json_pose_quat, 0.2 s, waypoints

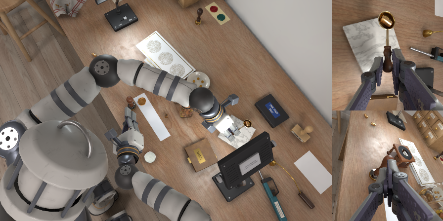R 336 180 855, 41 81 -42, 83 -15 53, 0. L 593 -42 832, 35 -42 -83, 4 -88 46, 14. Camera 291 -118 1707, 17 27 -95, 85 -53 0
{"right": {"position": [0.336, 0.180, 0.855], "rotation": [0.124, -0.549, -0.641, -0.522], "gripper": 0.000}, "left": {"position": [0.593, -0.042, 0.832], "rotation": [0.232, 0.956, 0.062, 0.169], "gripper": 0.014}}

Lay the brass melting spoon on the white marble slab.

{"left": {"position": [0.594, -0.041, 0.832], "rotation": [0.233, 0.955, 0.062, 0.171], "gripper": 0.000}}
